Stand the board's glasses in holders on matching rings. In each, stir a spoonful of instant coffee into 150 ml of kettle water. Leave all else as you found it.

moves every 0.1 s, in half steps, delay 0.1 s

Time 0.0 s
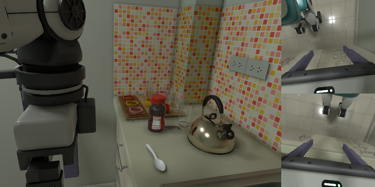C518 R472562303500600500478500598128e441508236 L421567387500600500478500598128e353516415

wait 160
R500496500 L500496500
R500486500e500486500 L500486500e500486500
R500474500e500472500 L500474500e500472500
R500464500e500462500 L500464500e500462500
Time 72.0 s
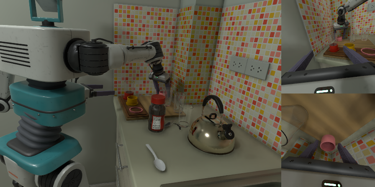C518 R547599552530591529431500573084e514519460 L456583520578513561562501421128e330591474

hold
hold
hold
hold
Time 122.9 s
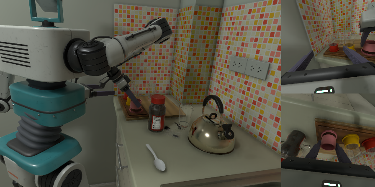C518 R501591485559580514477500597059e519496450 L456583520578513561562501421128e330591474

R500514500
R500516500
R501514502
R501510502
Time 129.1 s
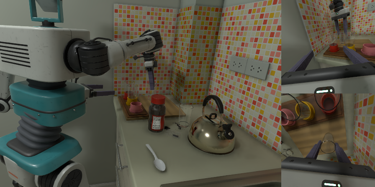C518 R525582533518598497516500599057e513507459 L456583520578513561562500421128e330591474

R475462426e543454437
R471466417e541460431
R470470413e536466431
R465472413
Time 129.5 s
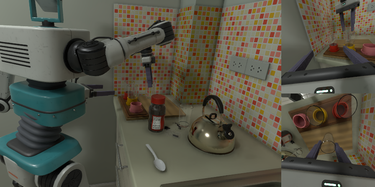C518 R519573517518598498516499599057e523497445 L456583520578513561562500421128e330591474

R461476412
R454482417
R450488423
R451494433
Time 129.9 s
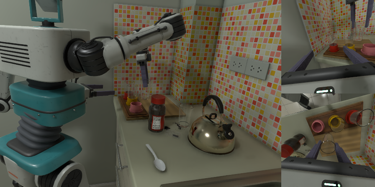C518 R511568498518598498516499599057e529492431 L456583520578512561562501421128e330591474

R456498446e504488477
R465500464
R477502479
R490502491
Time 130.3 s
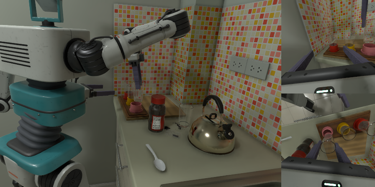C518 R501567486518598497516500599057e530490426 L456583520578512561562501421128e330591474

hold
hold
R500502500
R500508500
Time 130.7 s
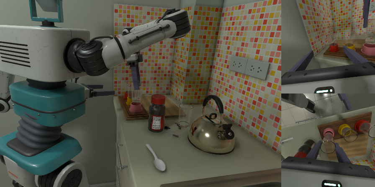C518 R500568484518598497516500599057e530490425 L456583520578513561562501421128e330591474

R500516500
R498522501
R498530501
R500536500
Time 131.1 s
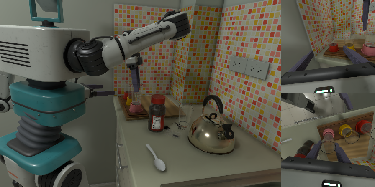C518 R500572484518598497516500599057e531491426 L456583520578513561562500421128e330591474

R500534500
R500530500
R500520500
R500512500500500500521
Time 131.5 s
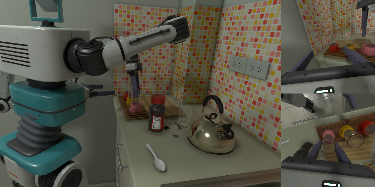C518 R500579484518598497516500599057e532495428 L456583520578513561562500421128e330591474

hold
hold
R500502500
hold
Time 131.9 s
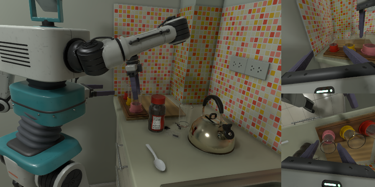C518 R500580484518598497516500599078e532495428 L456583520578513561562500421128e330591474

hold
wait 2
R500488500
R500474500
R502458499500502500500e496478489
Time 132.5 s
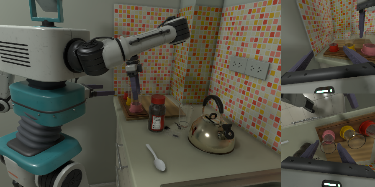C518 R500579484518598497516500599078e532495428 L456583520578513561562500421128e330591474

R505446496500508500500e496472482
R512442491503518501500e499476475
R519450487504530500500
R526468479504544499500
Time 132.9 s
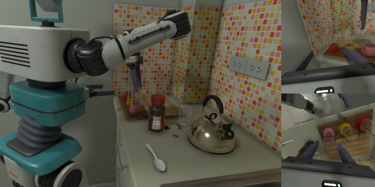C518 R501570484517598497521500598078e531490424 L456583520578512561562500421128e330591474

R533482475504554499500
R539488473506558500500
R541490472506560498500
R539490473506560498500e505498462
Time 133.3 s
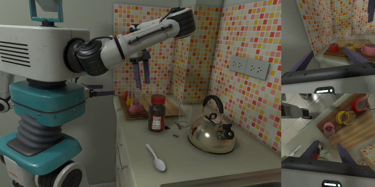C518 R508563478516599494558495581078e533490416 L456583520578513561562500421128e330591474

R537490473506560498478
R536488472505560496500
R538488471505560496500
R539488473505560496500
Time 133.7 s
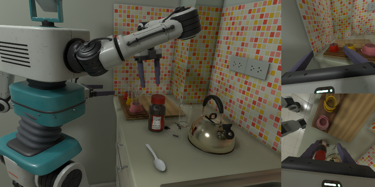C518 R517560472514599492589491546078e534490408 L456583520578513561562500421128e330591474

R539488473505560496500
R539486473504560494500e500500470
R539486473504560494500e498498471
R539486473504558494500
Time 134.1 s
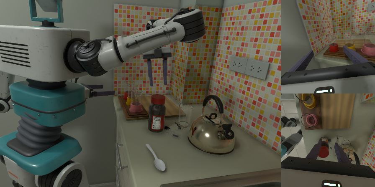C518 R524558467512599490599488506056e535492400 L456583520578512561562500421128e330591474

R539488473504560494500
R539488473502560495500
R539488473502560495500
R536488472504560492500
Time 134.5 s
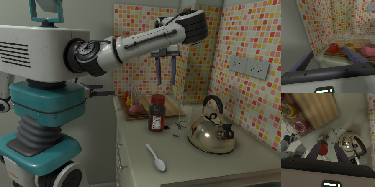C518 R534555460511599487588485455056e535493394 L456583520578513561562500421128e330591474

R536490472504560492500e499504479
R539490473502560493500e497500482
R539490473501560491500e499502485
R539490473501558491500e499506485
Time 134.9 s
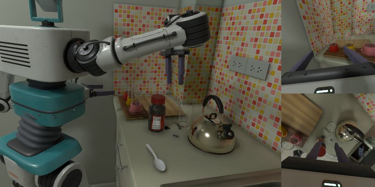C518 R543552454509599485557483420056e535495389 L456583520578512561562501421128e330591474

R539492473503558490500e499506485
R538492471503560490500
R539492473501560491500
R539496473501560491500
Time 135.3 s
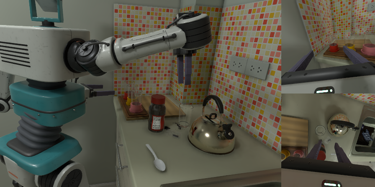C518 R551550447508598483514482403056e535496385 L456583520578512561562500421128e330591474

R539498473500560489500
R538496471500558489500
R537498473500558489500
R539500473500560487500e498498494
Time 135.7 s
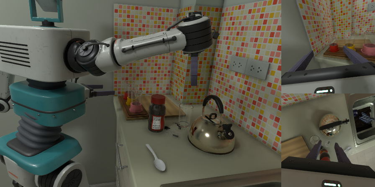C518 R560549441506598480467484407056e535498383 L456583520578513561562501421128e330591474

R539502473500560487500e498498494
R539502473500558487500e499502496
R538506471500558487500e501506497
R537506473500558487500e502506499
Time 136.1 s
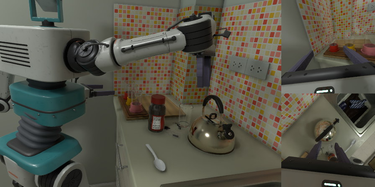C518 R569550435506597478428489432056e535499383 L456583520578513561562500421128e330591474

R537508473500558487500e499502498
R533510475500552487500e502508499
R529508481500542489500e505514502
R520508486500530494500
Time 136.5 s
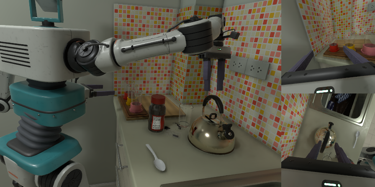C518 R577551429505597476405497469056e535500382 L456583520578513561562500421128e330591474

R512504491499518496500
R505500496499508496500
R502500499499502498500
hold
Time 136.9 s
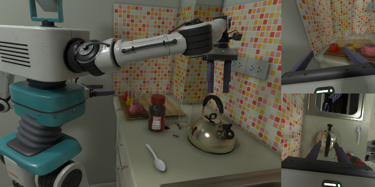C518 R580552427504597475401500485056e536501383 L456583520578513561562501421128e330591474

hold
R498508501
R498516501
R500528500
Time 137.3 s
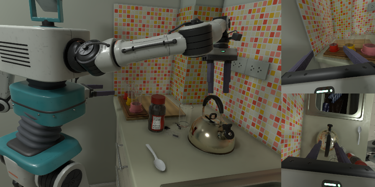C518 R580553427504597475401500485056e536501383 L456583520578513561562500421128e330591474

R502536499
R500538500
R500536500
R500526500
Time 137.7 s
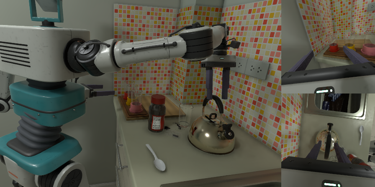C518 R580560427504597474401500485056e536504382 L456583520578513561562500421128e330591474

R500516500
R500508500
hold
hold
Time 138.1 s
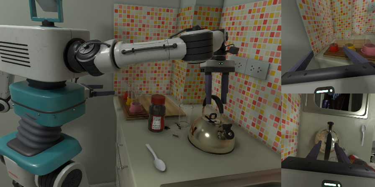C518 R580564427504597474401500485056e536505381 L456583520578513561562500421128e330591474

R500498500500500500460
R500498500500500500460
R500500500500500500460
hold
R500500500500500500461
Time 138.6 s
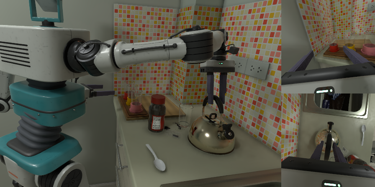C518 R580564427504597475401500485039e536505381 L456583520578513561562500421128e330591474

hold
hold
hold
hold
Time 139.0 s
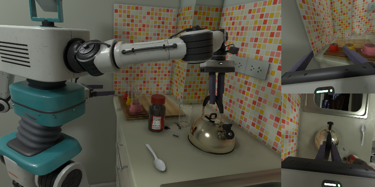C518 R580564427504597475401500485021e536505381 L456583520578513561562500421128e330591474

hold
R500494500
R500484500
R503468503500496500500
R505448507500490500500
